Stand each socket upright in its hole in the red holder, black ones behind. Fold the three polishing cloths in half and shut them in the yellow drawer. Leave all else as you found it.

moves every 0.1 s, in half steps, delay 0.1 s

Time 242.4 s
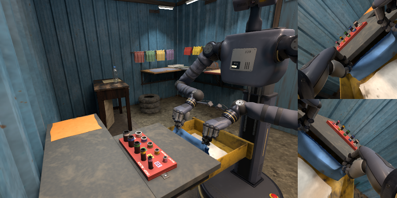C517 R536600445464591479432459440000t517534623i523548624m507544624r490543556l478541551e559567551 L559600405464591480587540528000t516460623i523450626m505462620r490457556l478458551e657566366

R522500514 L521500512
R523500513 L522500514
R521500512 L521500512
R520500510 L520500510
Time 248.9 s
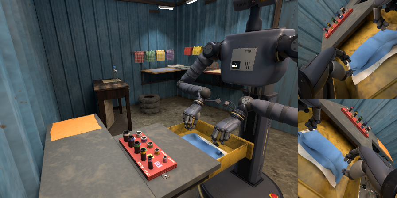C517 R556608457488599493424486436026t515526624i524568625m506568625r490540566l479539559e563567556 L579608417489599494594513533026t515474624i524433625m506432625r490460566l478460559e664568368

R478446486506500492500 L478446486506500492500m500490500
R473440482503500495500 L472438480502500493500e458480481
R464432474503500495500 L465432476503500495500e451474479
R457428472503500495500 L457428472503500495500
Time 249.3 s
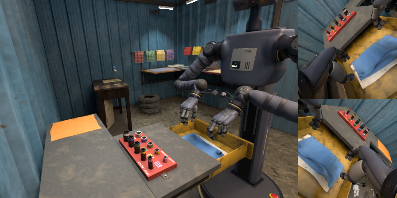C517 R551596454493600496424493436050t515515624i524580625m506580625r490540566l479539559e557566550 L574596413494600497594506533051t515486624i524420625m506420625r490460566l478460559e657565365

R454428469503500495500 L453428467503500495500
R449432469503500495500 L452430463503500495500
R447436467503500495500e456472450 L449436462
R447440467e459468453 L447440463501500497500
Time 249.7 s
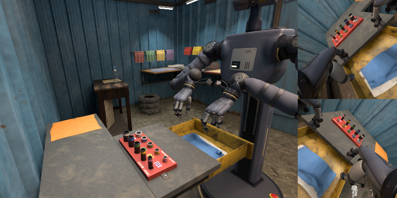C517 R541581447497600498423497436050t515514624i524580625m506580625r490540566l479539559e548562540 L565581406498600499594502533051t515486624i524420625m506420625r490460566l478460559e646559362

R452450470501498497500 L452448465501500497500
R460460475501498497500 L461458471502500499500
R473472484 L475472481502500499500
R484482491 L485482488
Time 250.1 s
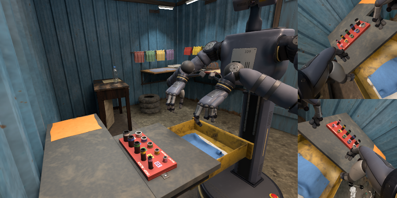C517 R531571441500600500424499435050t515514624i524580625m506580625r490540566l479539559e541556531 L555571400499600500594501533051t515486624i524420625m506420625r490460566l478460559e638553360

R492492494500500500500 L492492494
R497498499 L497498499
R500500500
hold
hold
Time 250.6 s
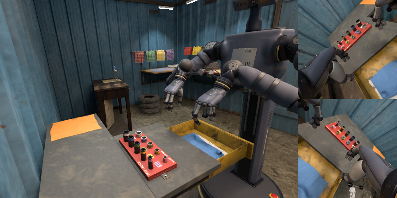C517 R530569440500600500424500435050t515514624i524580625m506580625r490540566l479539559e540555529 L554569399500600500594500533051t515486624i524420625m506420625r490460566l478460559e636552359

B500500495
B500500486
B500500475
R499500503 L499498503 B500500466
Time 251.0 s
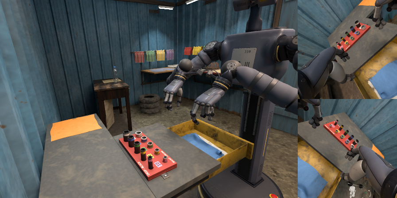C517 R529569443500600500422500437050t515514624i524580625m506580625r490540566l479539559e541555531 L552570401499600500595500531051t515486624i524420625m506420625r490460566l478460559e634552360

B500500457
L499500503 B500500448
R501500502 B500500441
L499500503500502500500 B500500434
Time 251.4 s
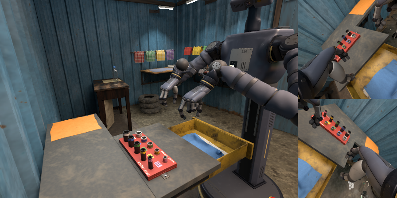C517 R525569460500600500415500448050t515514624i524580625m506580625r490540566l479539559e548555544 L542570415500600501598500518051t515486624i524420625m506420625r490460566l478460559e619552362

B500500429
R501500502 B500500424
B500500421
R501498502500502500500 B500500418
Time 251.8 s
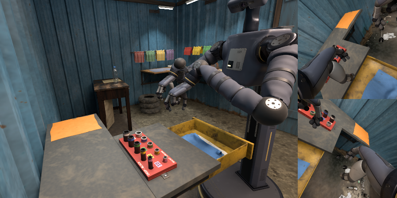C517 R523569487500600500405500467050t515514624i524580625m506580625r490540566l479539559e563555564 L530570439500600501600500496051t515486624i524420625m506420625r490460566l478460559e596552371

B500500417
B500500417
B500500419
B500500422
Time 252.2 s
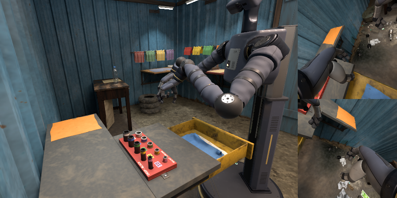C517 R529569517500600500400500492050t515514624i524580625m506580625r490540566l479539559e586555582 L524570470500600501596500471051t515486624i524420625m506420625r490460566l478460559e571552387

B500500427
B500500432
B500500438
R499500498 B500500445
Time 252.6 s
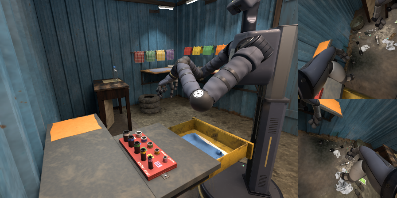C517 R539569542500600500401500514050t515514624i524580625m506580625r490540566l479539559e609555593 L524570496500600501588500452051t515486624i524420625m506420625r490460566l478460559e552552407

B500500453
B500500462
R499500498 B500500471
R499500498500498500500 L499500496 B500500482
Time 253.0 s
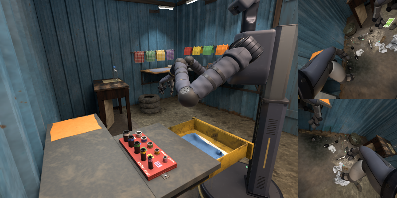C517 R548569556500600500404500526050t515514624i524580625m506580625r490540566l479539559e626555598 L527569513500600501581500441051t515486624i524420625m506420625r490460566l478460559e543552421

B500500492
R499500498 L499500496500498500500 B504500498
B511500500
B521500501
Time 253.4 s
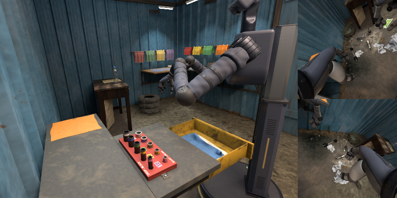C517 R549569558499600500404499528050t515514624i524580625m506580625r490540566l479539559e630555599 L527569515500600501580501439051t515486624i524420625m506420625r490460566l478460559e540552425

L497502503 B530500500
B539500500
B546500500
B553500500
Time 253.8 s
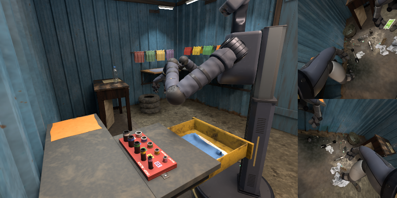C517 R537569564500600500404500528050t515514624i524580625m506580625r490540566l479539559e619555604 L515569521500600501580500440051t515486624i524420625m506420625r490460566l478460559e530552430

B559500500
B564500500
B568500500
B570500499
